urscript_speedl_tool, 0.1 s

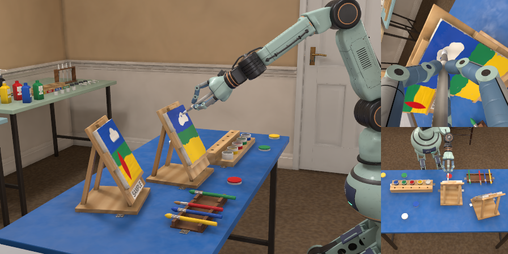R 18 331 1600, -75 58 32, 54 81 -21, 6, tips 0 -12 145, 9 4 145, -10 5 145. Base. Camera 608, 0 25 97, 100 1 0

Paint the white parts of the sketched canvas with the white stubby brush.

speedl(in_tool([-0.070, -0.009, -0.001, 0.00, 0.00, 0.00]), a=5)
rq_move(255)
set_thumb([0.000, -0.009, 0.000])
set_index([0.000, 0.000, 0.000])
set_middle([0.000, 0.000, 0.000])
set_base([0.000, 0.000, 0.00])
